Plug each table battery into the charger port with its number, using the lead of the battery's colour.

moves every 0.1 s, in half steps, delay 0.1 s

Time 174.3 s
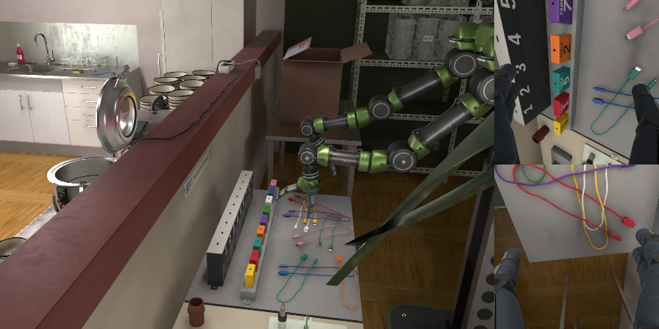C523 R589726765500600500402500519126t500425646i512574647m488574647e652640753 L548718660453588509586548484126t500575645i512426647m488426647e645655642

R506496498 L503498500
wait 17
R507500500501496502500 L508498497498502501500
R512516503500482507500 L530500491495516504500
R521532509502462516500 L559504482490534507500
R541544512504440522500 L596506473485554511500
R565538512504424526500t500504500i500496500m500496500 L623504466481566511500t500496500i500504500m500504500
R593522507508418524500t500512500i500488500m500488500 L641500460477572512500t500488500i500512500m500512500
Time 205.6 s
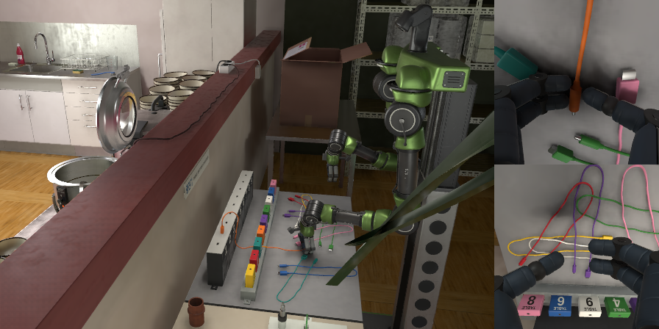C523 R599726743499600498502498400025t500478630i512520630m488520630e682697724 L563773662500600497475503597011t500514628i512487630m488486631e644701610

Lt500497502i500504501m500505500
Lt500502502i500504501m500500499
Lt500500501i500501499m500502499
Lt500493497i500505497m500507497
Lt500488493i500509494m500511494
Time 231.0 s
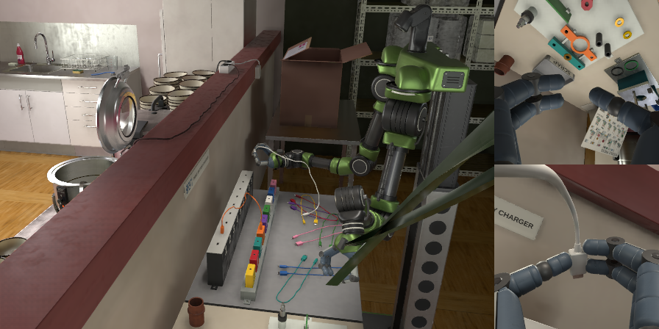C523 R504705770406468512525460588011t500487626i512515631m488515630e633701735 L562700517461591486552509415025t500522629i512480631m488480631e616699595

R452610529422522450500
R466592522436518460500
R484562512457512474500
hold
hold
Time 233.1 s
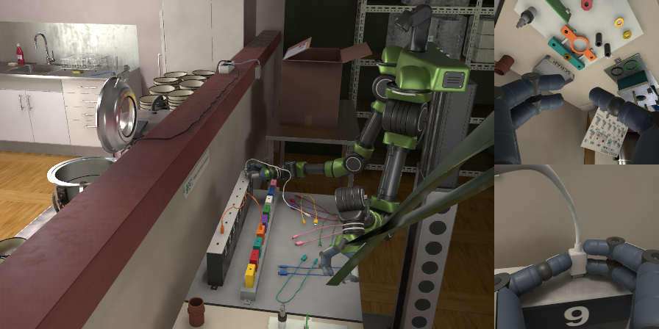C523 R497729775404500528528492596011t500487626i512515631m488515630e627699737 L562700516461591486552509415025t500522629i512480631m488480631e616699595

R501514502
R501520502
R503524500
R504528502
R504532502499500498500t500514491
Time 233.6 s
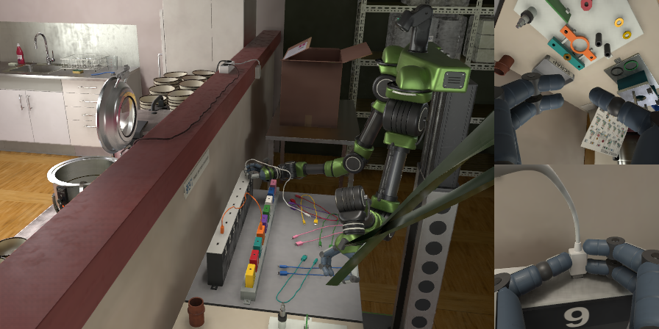C523 R497729775404499528528492596011t500487626i512515631m488515630e626699738 L562700516461591486552509415025t500522629i512480631m488480631e616699595

hold
hold
R501524502
R501516502
R501514502
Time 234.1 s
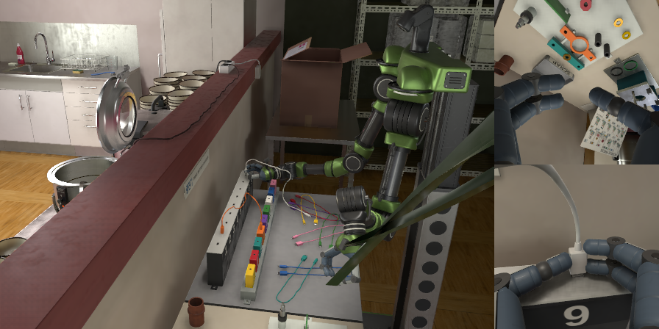C523 R497729775404499528528492596011t500487626i512515631m488515630e625698738 L563700516461591486552509415025t500522629i512480631m488480631e616699595

R501512502
hold
hold
hold
R503514500501504502500t500515491i500484491m500486493
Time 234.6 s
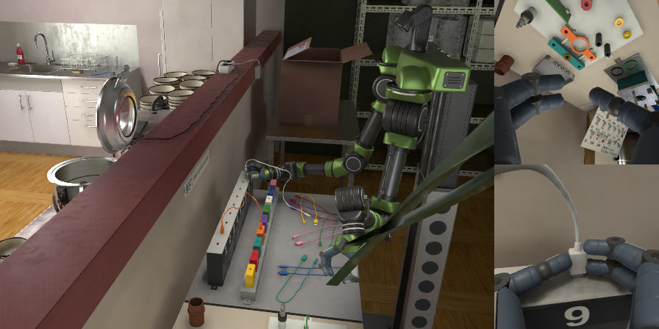C523 R497729775404500528528492596011t500487626i512515631m488515630e626699737 L562700516461591486552509415025t500522629i512480631m488480631e616699595

R503516500501508504500m500486492
R503518500501518504500
R503520500501522502500
R503520500500518500500
R503520500500508500500
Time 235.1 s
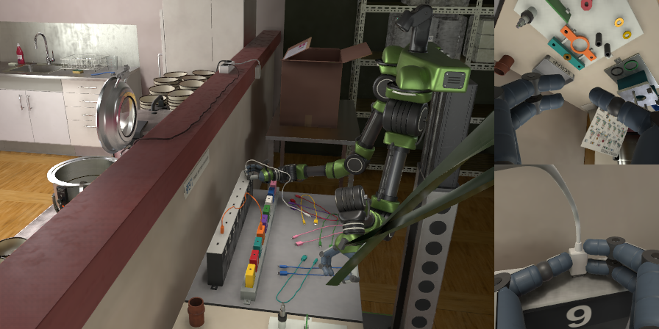C523 R497729775407497537537491593010t500488626i512515631m488515630e627699736 L562700516461591486552509415025t500522629i512480631m488480631e616699595

R504520502500486500500
R502520503499466498500
R504520502499466498500
R504522502499480498500
R504522502497502500500
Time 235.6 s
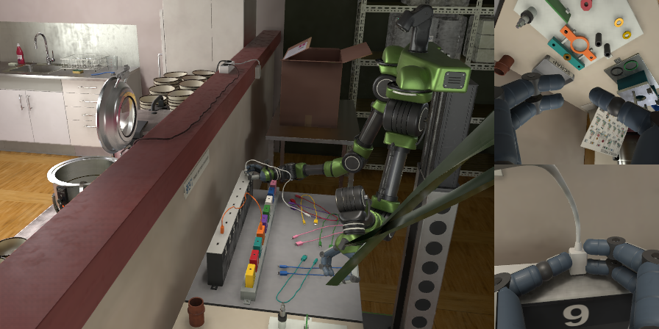C523 R497730775403497525525491596011t500487627i512516631m488515630e625698738 L562700516461591486552509415025t500522629i512480631m488480631e616699595

R503522500499514498500
R503524500499516498500
R503526500
hold
hold
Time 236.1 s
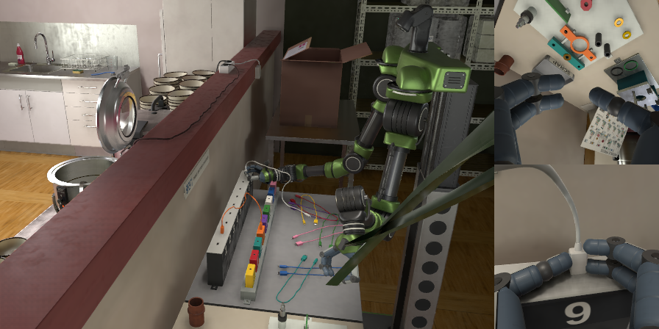C523 R497731775405496531531491594011t500488627i512515631m488515630e626699737 L562700516461591486552509415025t500522629i512480631m488480631e616699595

R504516502
R504506502
R504504502
hold
R503504500
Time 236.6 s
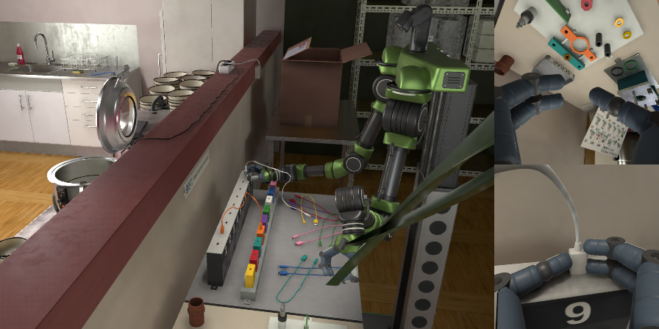C523 R497731775405497531532491594011t500488627i512515631m488515630e626699737 L562700516461591486552509415025t500522629i512480631m488480631e616699595

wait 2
R501502502t500508496i500491496m500492497
R504498499500500497500t500499500i500499500m500499500
R518490494499500491500t500498500i500501500m500501500
R534482493497498482500t500497500i500503500m500502500
R550474504503492473500t500497499i500504499m500503499
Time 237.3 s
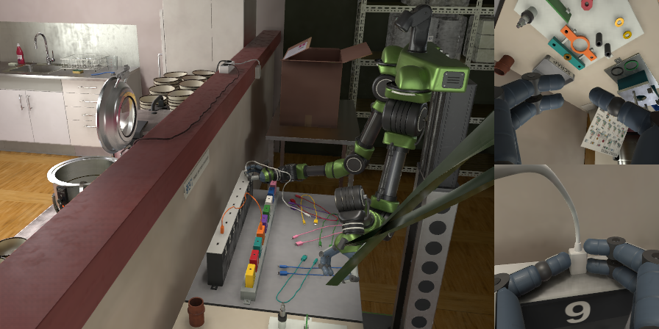C523 R498730774405500532531490594014t500485627i512516632m488517631e630700735 L562700517461591486552509415025t500522629i512480631m488480631e616699595

R558468522513486466500t500497500i500505499m500503499
R563464546524476458500t500496502
R564466562532470452500t500496502
R567466573538464450500t500497502
R565466574539460452500t500498501i500500499
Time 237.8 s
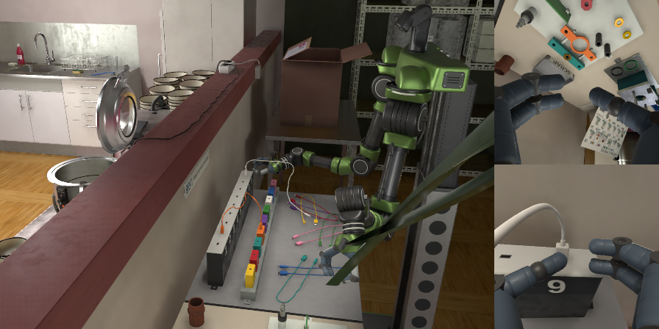C523 R509724780404522520513472595023t500480628i512521631m488520630e634701736 L562700516461591486552509415025t500522629i512480631m488480631e616699595

R563468568537460456500i500499500m500500501
R555470559532464462500
R538480539521476475500
R520488520512486486500
hold
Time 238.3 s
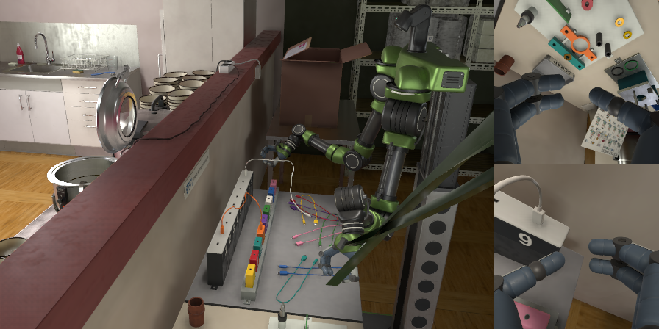C523 R520719791410543506483453586024t500479629i512520631m488520631e629698744 L562700517461591486552509415025t500522629i512480631m488480631e616699595

hold
hold
R503498500
R503498500
hold
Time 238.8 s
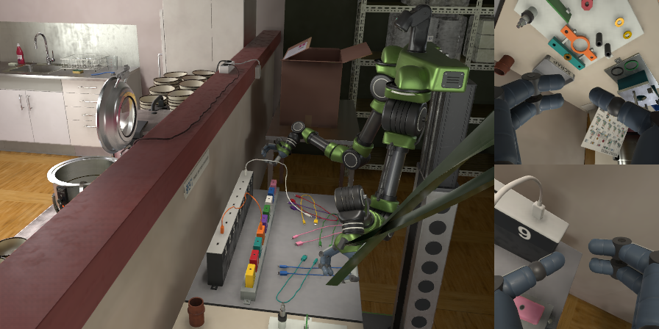C523 R521719792411545504479451585024t500479629i512520631m488520631e628698745 L562700517461591486552509415025t500522629i512480631m488480631e616699595

R515502489495506496500
R536504472488514487500
R563510447480526475500
R590514426472538464500
R606526411465546458500
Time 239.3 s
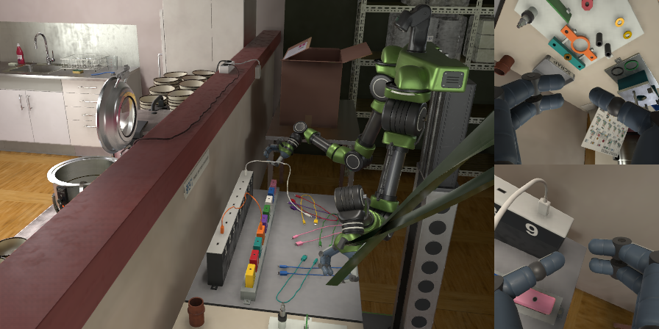C523 R525720788414551507482457588024t500479629i512520631m488520631e632699741 L562700517461591486552509415025t500522629i512480631m488480631e616699595

R612536405463550455500
R609552405463550452500
R600564406463552452500
R591578407465552454500
R585586409466552453500
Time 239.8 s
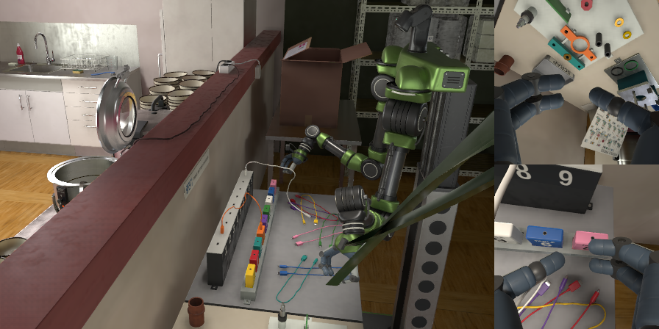C523 R547729770439578517505483598024t500479629i512520631m488520631e647702726 L562700516461591486552509415025t500522629i512480631m488480631e616699595

R581592410467552455500
R576596411467552455500
R573600410470552455500
R572602411470552455500
R563598420471550457500
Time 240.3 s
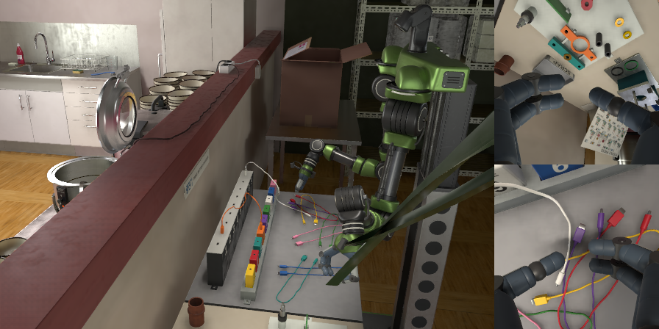C523 R565750749477597512542498591024t500479629i512520631m488520631e662701718 L562700517461591486552509415025t500522629i512480631m488480631e616699595

R550592437476548463500
R532570459485536472500
R518544480491522484500
hold
hold
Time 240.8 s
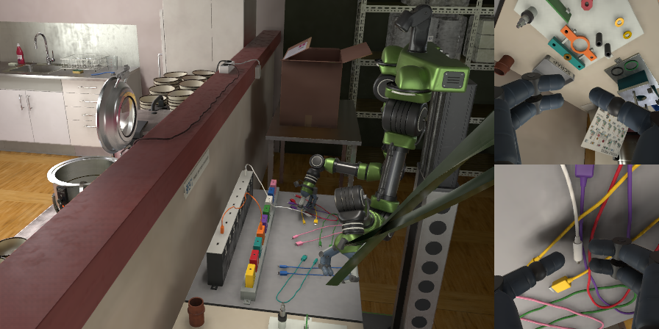C523 R573766738501600502564498576024t500479629i512520631m488520631e664701719 L562700517461591486552509415025t500522629i512480631m488480631e616699595

hold
R501498502500500500500
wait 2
R504510502500496500500t500502501i500497500m500497500
R506522501500492500500t500503499i500497499m500497499
R506532501t500502501i500498500m500498500
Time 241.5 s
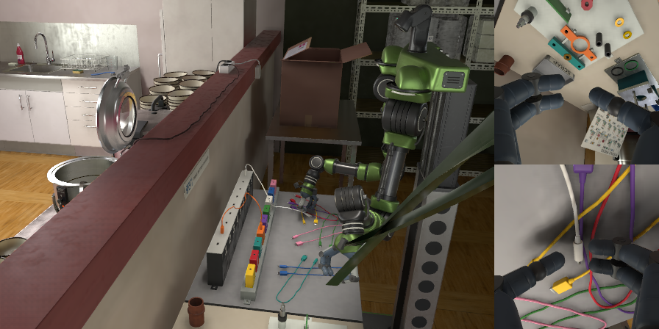C523 R573766738501600502565498576023t500479629i512520631m488520631e664701719 L562700517461591486552509415025t500522629i512480631m488480631e616699595

R504532499t500505497i500496498m500495498
R502522499t500500501i500499500m500499500
R499512496
R494504492i500501501m500502501
R490500490t500499500
